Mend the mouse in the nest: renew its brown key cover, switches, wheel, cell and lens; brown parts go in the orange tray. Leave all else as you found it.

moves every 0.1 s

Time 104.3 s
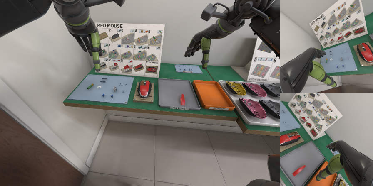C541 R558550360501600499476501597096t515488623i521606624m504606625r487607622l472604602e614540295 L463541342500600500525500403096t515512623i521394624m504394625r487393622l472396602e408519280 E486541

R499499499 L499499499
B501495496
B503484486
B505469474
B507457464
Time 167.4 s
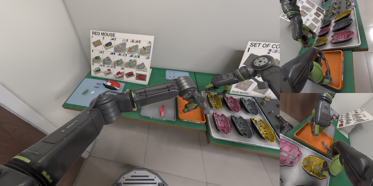C548 R600615350501600499404502527017t517525606i517570607m506543574r491540566l479539560e620572274 L566621330500600500409500459024t516480607i517427607m506456567r490458559l478460554e470580304 E500548

L499517499e501497501
L498516499500499500500e500498501
L499511499e501498500
L499505499
hold
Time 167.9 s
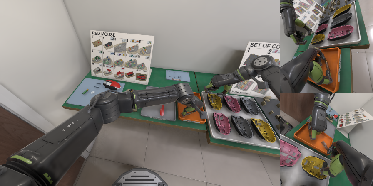C548 R600615350501600499404502527017t517525606i517570607m506543574r491540566l479539560e620572274 L567628330500600500409500458024t516480607i517427607m506456567r490458559l478460554e470579304 E500548

hold
hold
Li500502499
Lt500499500i500501500
Lt500501500i500499500
Lt499503500i500497500
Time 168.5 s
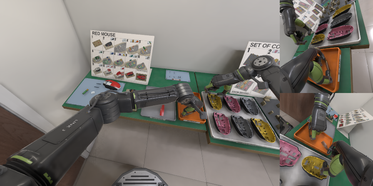C548 R600615350501600498404502527017t517525606i517570607m506543574r491540566l479539560e620572274 L567628330500600500409500458024t516480607i517427607m506456567r490458559l478460554e470579304 E500548

Lt499505500i499495500m500500502r500500502l500500502
Lt500504500m500500505r500502503
Lt501502500m500500506r500502504
Lt501500500r500502503l500500502
Lm500500503r500500502
Lr500500502l500500502
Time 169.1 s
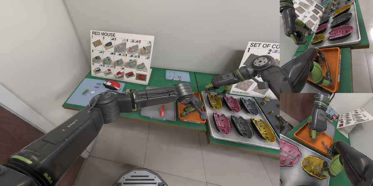C548 R600615350501600498404502527017t517525606i517570607m506543574r491540566l479539560e620572274 L567628330500600500409500458030t516484607i516423607m506457574r490460564l478460557e470579304 E500548

Lr500500502
Ll500500501
Lr500500502l501501502
L499497500t501495500i501505501
L499490500501500499500t501488500i501511501e500492503
L499482500t501488499i501512500e499481507
L498476500501500500500t501490499i501510500
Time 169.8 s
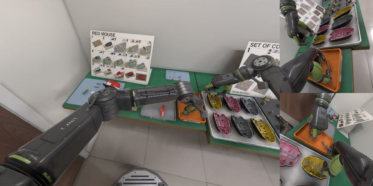C548 R600615350501600498404502527017t517525606i517570607m506543574r491540566l479539560e620572274 L567625331500600501409501458016t517475607i517432608m506457574r490460566l479461559e469575306 E500548

R497499499 L497474499
R489499500500503500500 L494477500e496485505
R479499501501508500500 L488483502t500503500e491480508
R467499502501513500500 L471489508500501500500t500503499i501504498m500500498r500499498l500500498
R458499503501516500500 L454494512t500501500i500501500m500500501r500499500l500501500
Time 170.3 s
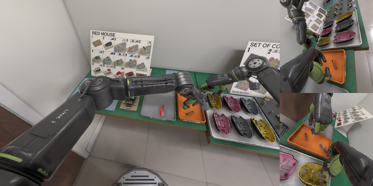C548 R592615351501600499407502537017t517525606i517570607m506543574r491540566l479539560e621573272 L560615332500600501409501459010t517472606i518437608m506457574r490460566l479461559e462566310 E500548

R453499505501517500500 L446497514t500498499i500502499m500500499r500500499l500500499
R451500505501518501500 L445499514499501500500t500497501i499498501m500500501r500500501l500500501
R451500504501519501500 L446500514499502500500t500499500i500501500r499500500e454499501
R452500504501519501500 L447500514t500499501i500499501
R452500504501518501500 L447499514500501500500
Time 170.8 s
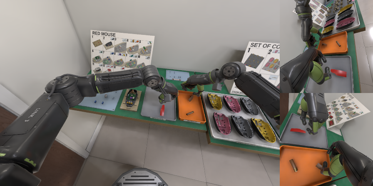C548 R567616353502600500424501566017t517525606i517570607m506543574r491540566l479539560e620577273 L532614340501600501408501460007t517470606i518438608m506457574r490460566l479461559e436567312 E500548

R452500504500518501500 L446499514500501501500i500499500e458506491
R451500504500519501500 L446499514500501501500e460505489
R451500505501519501500 L446500514e463502488
R452500505501519500500 L447499515500501500500e463499486
R452500504501519500500 L447499514500502500500
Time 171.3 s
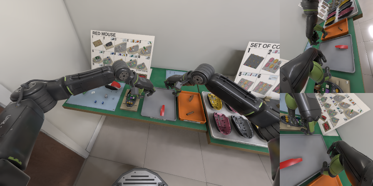C548 R542617356501600501451500587017t517525606i517570607m506543574r491540566l479539560e608583284 L504615348500600501407501462007t517469607i518437608m506457574r490460566l479461559e414569305 E500548

R452500504501519501500 L446499514
R452500505501519501500 L446499514499501500500
R452501505500519500500e454507527 L446499515
R452501504500518500500 L447499514500501500500
R453500504501518500500 L447499514
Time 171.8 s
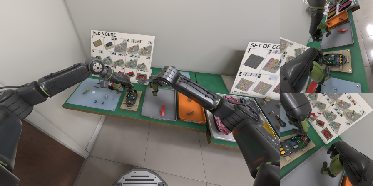C548 R516618359501600501483499599017t517525606i517570607m506543574r491540566l479539560e586588298 L476615356501600501407501464007t517469607i518437608m506457574r490460566l479461559e399569296 E500548

R453501504501518500500 L447499514500501501500
R453500505501518500500 L448499514e487496490
R457500504501517500500 L451499513500501500500e490496493
R468501502501513500500 L461499511500501500500e494497495
R481501501500508500500 L472499507
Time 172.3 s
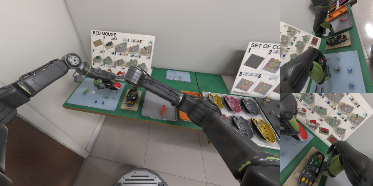C548 R494619362502600503514497599017t517525606i517570607m506543574r491540566l479539560e558588305 L450615363501600501406501466007t517469607i518437608m506457574r490460566l479461559e393567291 E500548

R492503501500504500500 L487498503
R497506500
hold
hold
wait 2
R501499499
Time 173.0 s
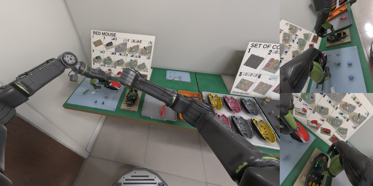C548 R491621362502600502517497598017t517525606i517570607m506543574r491540566l479539560e554589305 L446615364500600501406501466007t517469607i518437608m506457574r490460566l479461559e392567290 E500548

hold
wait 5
R503499499 L502498499
hold
hold
hold
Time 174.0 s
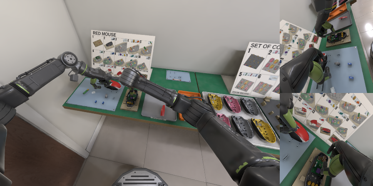C548 R491621362502600502517497598017t517525606i517570607m506543574r491540566l479539560e555589305 L446614364500600501406501466007t517469607i518437608m506457574r490460566l479461559e392567290 E500548

R502504499501501501500 L501499499
R503509500
R503511500
R502509500
R501505499
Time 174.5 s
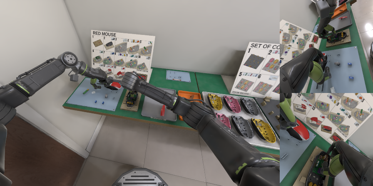C548 R492625363502600503518497598017t517525606i517570607m506543574r491540566l479539560e555591303 L446615364500600501406501466007t517469607i518437608m506457574r490460566l479461559e392567290 E500548

hold
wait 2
Rt500504500i500495500
hold
hold
Rt500502500i500495500
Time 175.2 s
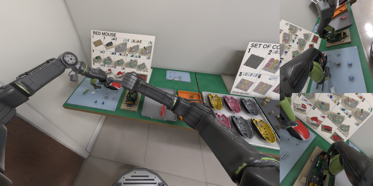C548 R492626363502600503518497598012t517528607i517566608m506543574r491540566l479539560e556591303 L446615364500600501406501466007t517469607i518437608m506457574r490460566l479461559e393567290 E500548

Rt500497500i500500501
Rt500500499i500498499l500500499
Rt501503498i501496498m500500497r500500497l500500497
Rt501507498i501493497
Ri501494498m500500497
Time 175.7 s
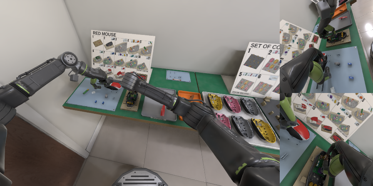C548 R492626363502600503518497598010t518528606i518563607m506543572r491540564l479539557e556591303 L446615364500600501406501466007t517469607i518437608m506457574r490460566l479461559e393567290 E500548

Ri501494498m500500497r499500497l501501498
Rt500506498i501494498m500500497l501501498
Rm500500497r500500497l501501498
Rm500500497r500500497l500500498
R501497499
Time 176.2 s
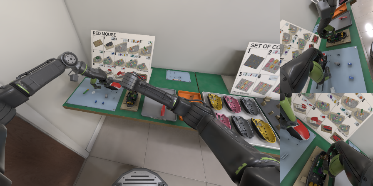C548 R492625363502600503518497598009t518529606i518564608m506543568r490540560l479540554e556591303 L446615364500600501406501466007t517469607i518437608m506457574r490460566l479461559e393567291 E500548

R501493499m500500497r500501497l500500498
R501488499
R500484499
R501483499m500501498r500501499l500501498
R503486499e502491505
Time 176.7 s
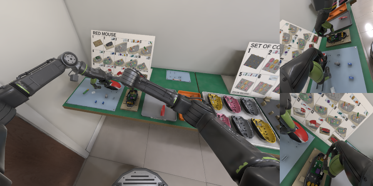C548 R492620363502600503518497598009t518529606i518564608m506544564r490541557l479541552e555589305 L446615364500600501406501466007t517469607i518437608m506457574r490460566l479461559e393567290 E500548

R516490498500498500500
R534494495500496500500m500501499r499501499
R548497493500494500500
R553498493500493500500
R552498493499493500500
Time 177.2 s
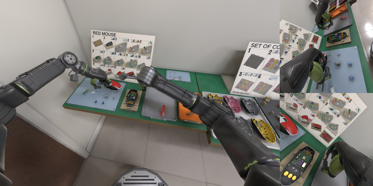C548 R510617360501600503510496599010t518529606i518564608m506545563r490542556l478541551e574590302 L446614364500600501406501466007t517469607i518437608m506457574r490460566l479461559e392567290 E500548

R551499493499493500500e550498482
R551499493500493500500e550495479
R552499493500493500500e549494476
R552499493500493500500e546493473
R552499493500493500500
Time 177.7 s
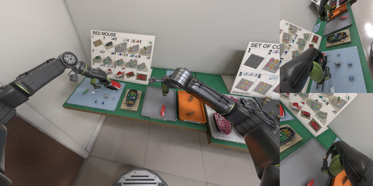C548 R537617357501600503497497600010t518529606i518564608m506545563r490542556l478541551e600587290 L446614364500600501406501466007t517469607i518437608m506457574r490460566l479461559e392567290 E500548

R551498493500493500500
R551499493500493500500
R545500494500494500500
R535502495500495500500
R523505496
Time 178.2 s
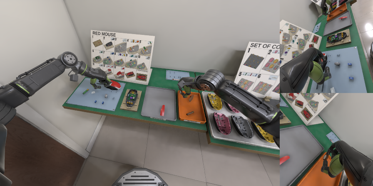C548 R561617354500600503485497599010t518529606i518564608m506545563r490542556l478541551e617581274 L446614364500600501406500466007t517469607i518437608m506457574r490460566l479461559e392567291 E500548

R514510498499498500500
R507517499
R503524499
R501525498
R500518499501500500500
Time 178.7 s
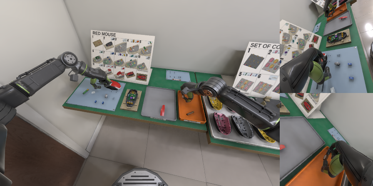C548 R565628354500600502484498599010t518529606i518564608m506545563r490542556l478541551e619583270 L446614364500600501406500466007t517469607i518437608m506457574r490460566l479461559e392567291 E500548

R500509499
R500503499
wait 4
R499498499
hold
hold
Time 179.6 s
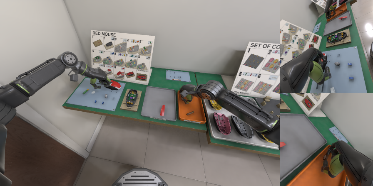C548 R565630354500600502483498599010t518529606i518564608m506545563r490542556l478541551e619584270 L446614364500600501406500466007t517469607i518437608m506457574r490460566l479461559e392567291 E500548

hold
Rt500503499i501496499
Rt500501500i500499500
Rt500498500i500502500
Rt499495501i499504499
Rt499494500i499506499m500499503r500499502l500499501
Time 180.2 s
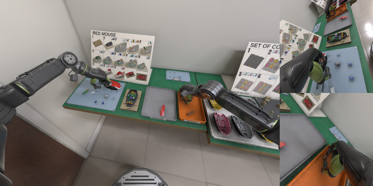C548 R565630354500600502483498599015t517526607i517567608m506545563r490542556l478541551e619584270 L446614364500600501406500466007t517469607i518437608m506457574r490460566l479461559e392567291 E500548

Rm500499506r501497503l500498505
Rt500499499i500503500r500499506l500499504
Rm500500506r500499504l501499503
Ri500499500m500500506r500500503l501500502
Rr500500502
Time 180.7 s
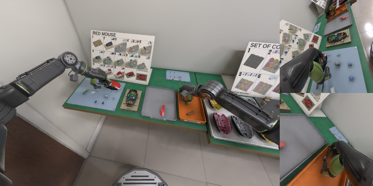C548 R565630354500600502483498599018t517524606i517570608m506544572r490540562l479539556e619584270 L446614364500600501406500466007t517469607i518437608m506457574r490460566l479461559e392567291 E500548

Rr500500502l500500502
Rr500500502
Rr500500502l500500502
R499495500t498489504i498512505m500499501r500500502
R499487501t498485510i498515510r500500502l500500502
R499480501500500499500
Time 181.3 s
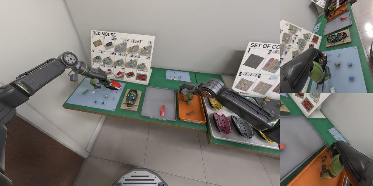C548 R565627354500600502484498599035t515513613i515582615m506543574r490540566l478539559e618584270 L446614364500600501406500466007t517469607i518437608m506457574r490460566l479461559e392567291 E500548

R498475500500499499500i500506505e501489507
R494477499500498500500t500497502
R489484500500497500500t500499501l501500500
R477492502501494499500
R460496504503490497500
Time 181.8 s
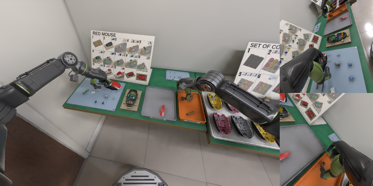C548 R557619355502600504476497597041t515508617i515585618m506543574r490540566l479539559e617582275 L446615364500600501406500466007t517469607i518437608m506457574r490460566l479461559e392567291 E500548

R448499504504488497500
R444499505504487497500
R446499505504486497500
R446499505504486497500
R446499504504487498500
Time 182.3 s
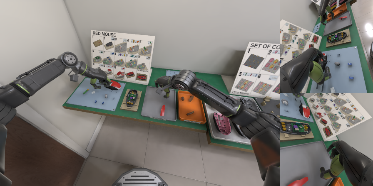C548 R528619359506599511453493588041t515508617i515585618m506543574r490540566l479539559e601587288 L446615364500600501406500466007t517469607i518437608m506457574r490460566l479461559e392567291 E500548

R446499505504487498500e466501525
R446500505504486497500
R446499505504486497500
R446499505504487498500
R448499504504487498500
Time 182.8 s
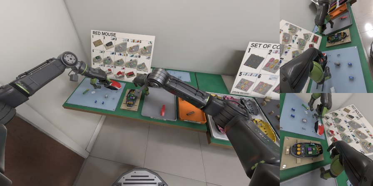C548 R499619362507598519432490573041t515508617i515585618m506543574r490540566l479539559e582587300 L446614364500600501406500466007t517469607i518437608m506457574r490460566l479461559e392567290 E500548

R458499503503489498500
R474500502502493499500
R488503500501497500500
R495508499
R499508499
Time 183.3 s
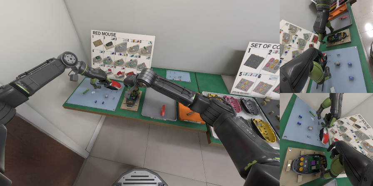C548 R488622363507597522425490566041t515508617i515585618m506543574r490540566l479539559e571587304 L446614364500600501406501466007t517469607i518437608m506457574r490460566l479461559e392567290 E500548

hold
R501500499501499500500
R501499499
hold
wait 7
R502499499
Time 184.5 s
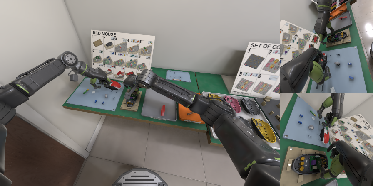C548 R488622363507597523425490565041t515508617i515585618m506543574r490540566l479539559e571588303 L446614364500600501406501466007t517469607i518437608m506457574r490460566l479461559e392567290 E500548

hold
hold
hold
R501501499
R501504499
R502505499500501501500
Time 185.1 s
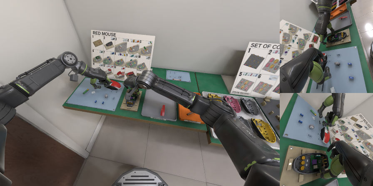C548 R489624363507597523425490565041t515508617i515585618m506543574r490540566l479539559e572589303 L446614364500600501406501466007t517469607i518437608m506457574r490460566l479461559e392567290 E500548

R502504499
R502502499
hold
hold
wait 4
R499499499t500499500
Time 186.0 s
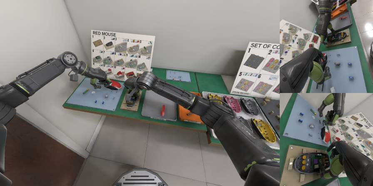C548 R489625363506597523426490566040t515509617i515585618m506543574r490540566l479539559e572589303 L446614364500600501406501466007t517469607i518437608m506457574r490460566l479461559e392567291 E500548

R497499500
R497498500
R497497499
R498497499500500502500
R500496499500500504500
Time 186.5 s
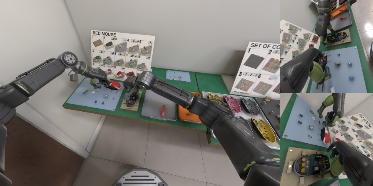C548 R488624364505597522426489566042t514507617i515585618m506543574r490540566l479539559e571589303 L446614364500600501406501466007t517469607i518437608m506457574r490460566l479461559e392567290 E500548

R502495499501500508500t502502500
R503494498503500513500
R505493498504500516500t503503500
R506493498504500518500
R506494498503500518500t503503499e519512484
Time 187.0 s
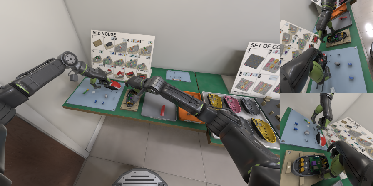C548 R488622363480594527431466564042t514507618i515585618m506543574r490540566l479539559e579595297 L446614364500600501406501466007t517469607i518437608m506457574r490460566l479461559e392567290 E500548

R505494498503500517500e516511485
R504495499503500514500t503503499e511510487
R503496499502501510500e507508490
R502498499501501506500t503504499
Rt502503499
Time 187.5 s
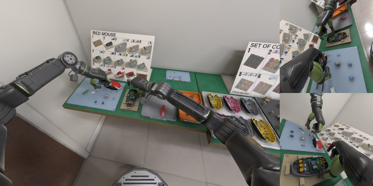C548 R489621363462587531440452563041t515508617i515585618m506543574r490540566l479539559e584600291 L446614364500600501406500466007t517469607i518437608m506457574r490460566l479461559e392567291 E500548

hold
hold
R501498498t500501500i501488490
R504496498t500501500
R504493499499498498500t500499500i501490491
